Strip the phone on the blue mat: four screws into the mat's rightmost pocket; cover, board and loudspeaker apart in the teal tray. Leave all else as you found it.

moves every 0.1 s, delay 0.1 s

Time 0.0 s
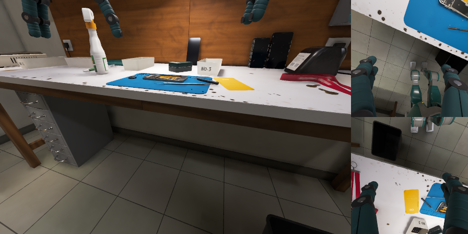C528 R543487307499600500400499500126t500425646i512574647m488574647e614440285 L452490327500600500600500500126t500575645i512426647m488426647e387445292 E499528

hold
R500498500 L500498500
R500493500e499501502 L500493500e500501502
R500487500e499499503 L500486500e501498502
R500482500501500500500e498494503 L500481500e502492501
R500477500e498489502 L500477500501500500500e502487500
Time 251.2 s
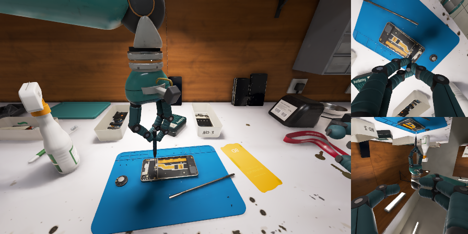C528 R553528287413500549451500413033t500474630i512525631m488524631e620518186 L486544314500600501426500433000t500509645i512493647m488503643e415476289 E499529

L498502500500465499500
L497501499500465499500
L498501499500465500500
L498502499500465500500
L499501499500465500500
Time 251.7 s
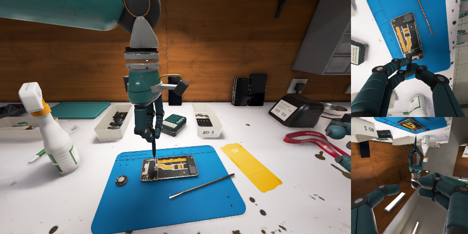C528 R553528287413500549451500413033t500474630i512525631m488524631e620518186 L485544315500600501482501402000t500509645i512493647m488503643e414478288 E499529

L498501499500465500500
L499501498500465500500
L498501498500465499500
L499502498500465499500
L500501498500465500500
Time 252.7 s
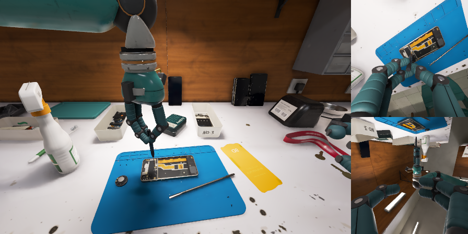C528 R553528287413500549451500413033t500474630i512525631m488524631e620518186 L483544313501600501591500459000t500509645i512493647m488503643e412482287 E499529

L501501497500465500500
L500501497500465499500
L501501498500465499500
L502501499500465500500
L502501499500465500500
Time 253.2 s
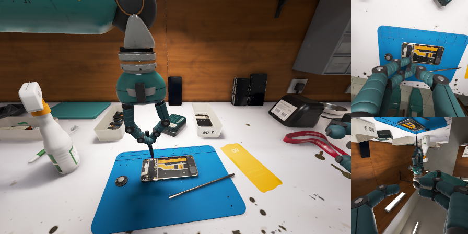C528 R553528287413500549451500413033t500474630i512525631m488524631e620518186 L484544312501600501597499523000t500509645i512493647m488503643e412484286 E499529

L502501499500465500500
L503501498500465500500
L503501499500465500500
L502501500500465500500
L502501500500465500500
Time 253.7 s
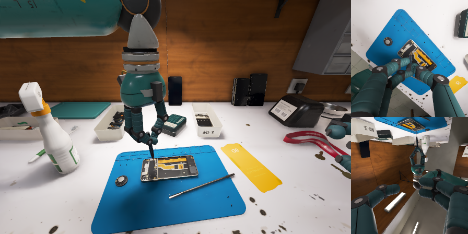C528 R553528287413500549451500413033t500474630i512525631m488524631e620518186 L485544311500600501563499578000t500509645i512493647m488503643e414487286 E499529

L502502500500465500500
L502501501500465500500
L502501501500465499500
L502501500501465499500
L502501501500465500500
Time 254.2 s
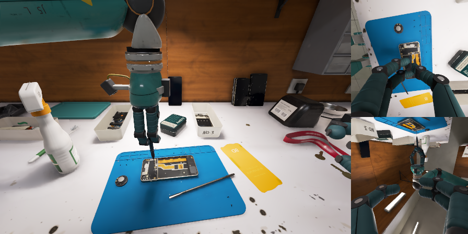C528 R553528287413500549451500413033t500474630i512525631m488524631e620518186 L486544311500600501502499600000t500509645i512493647m488503643e415491286 E499529

L502501501500465500500
L502501502500465500500
L502501502500465500500
L501502502500465500500
L500501502500465500500
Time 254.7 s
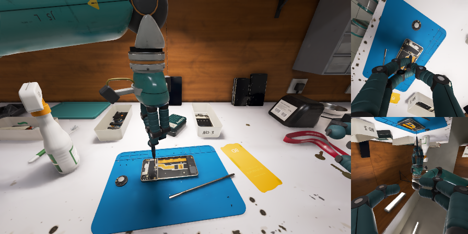C528 R553528287413500549451500413033t500474630i512525631m488524631e620518186 L487544312499600501440499580000t500509645i512493647m488503643e417494285 E499529

L500501503500465500500
L501502502501465500500
L500501502501465500500
L499501502500465499500
L499501502500467499500
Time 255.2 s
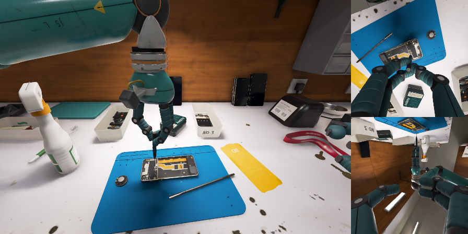C528 R553528287413500549451500413033t500474630i512525631m488524631e620518186 L487544313499600501404499527000t500509645i512493647m488503643e419498284 E499529

L499501501500479500500
hold
hold
hold
L500497500
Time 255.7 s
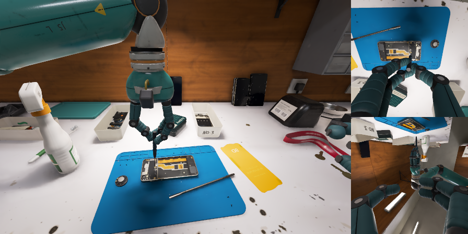C528 R553528287413500549451500413033t500474630i512525631m488524631e620518186 L487544314500600500400500495000t500509645i512493647m488503643e419500283 E499529

L501493500500504500500
L501493499500523500500
L501497498500544500500
L501500497500554500500e492478506
L500500496500555500500
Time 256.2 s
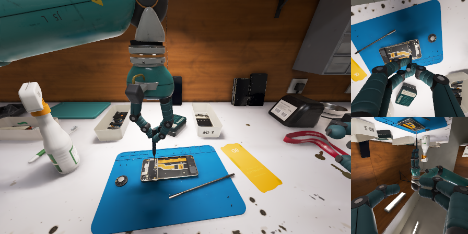C528 R553527287413500549451500413033t500474630i512525631m488524631e620518186 L487542313500600500404500528000t500509645i512493647m488503643e419497284 E499529

L499499497499555500500
L499501496499555500500
L498500497499555500500
L497500497500556500500
L497500498500556500500
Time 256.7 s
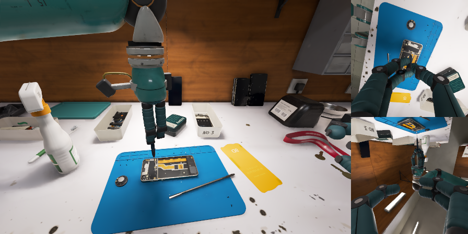C528 R553528287413500549451500413033t500474630i512525631m488524631e620518186 L487542311500600500475500597000t500509645i512493647m488503643e416489286 E499529

L497499500499555500500
L496499500499555500500
L496500500500555500500
L496500501500556500500
L497500502499556500500
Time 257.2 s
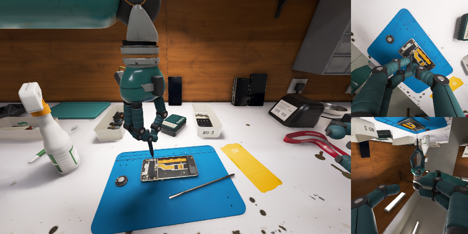C528 R553528287413500549451500413033t500474630i512525631m488524631e620518186 L485542311500600500571500571000t500509645i512493647m488503643e413484287 E499529

L498500503499555500500
L498500503500555500500
L498500503500555500500
L499500503500556500500
L500500504500556500500
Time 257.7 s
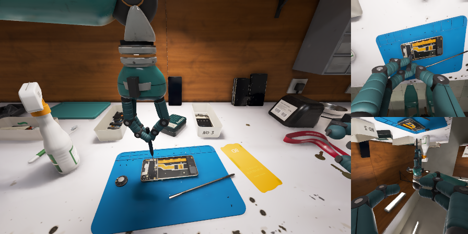C528 R553528287413500549451500413033t500474630i512525631m488524631e620518186 L483542312500600500597500475000t500509645i512493647m488503643e412480287 E499529

L501500504500555500500
L501500504499555500500
L502500503499556500500
L503500502500556500500
L503500502500555500500
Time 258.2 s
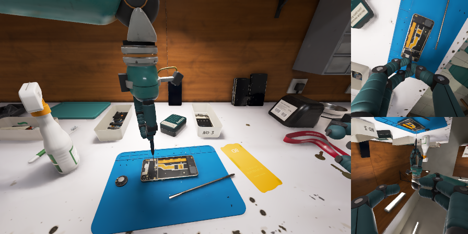C528 R553528287413500549451500413033t500474630i512525631m488524631e620518186 L484542314500600500528500404000t500509645i512493647m488503643e414477288 E499529

L503500501500555500500
L504500501500555500500
L504500500500556500500
L503500500499552500500
L502500500499532500500
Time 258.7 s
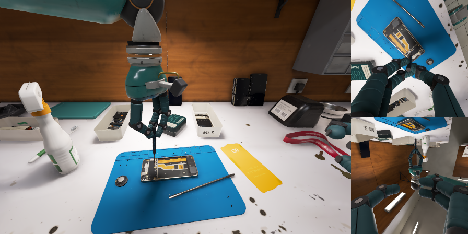C528 R553528287413500549451500413033t500474630i512525631m488524631e620518186 L486542315500600501431500427000t500509645i512493647m488503643e415475289 E499529

L501501500500512500500
hold
hold
hold
L500501500
L500503499
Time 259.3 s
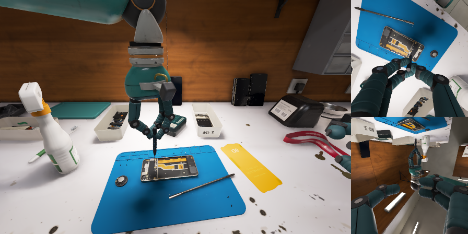C528 R553528287413500549451500413033t500474630i512525631m488524631e620518186 L486543314500600500413500450000t500509645i512493647m488503643e416474289 E499529

L500504499
L500504499
L500503500
L500502500
L500502500
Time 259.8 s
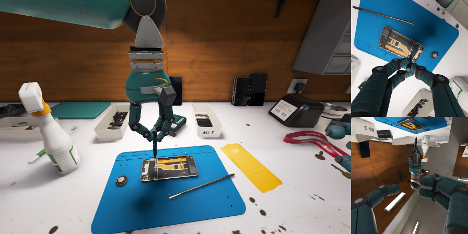C528 R553528287413500549451500413033t500474630i512525631m488524631e620518186 L486544314500600500413500450000t500509645i512493647m488503643e416475289 E499529

L500500500
hold
hold
hold
hold
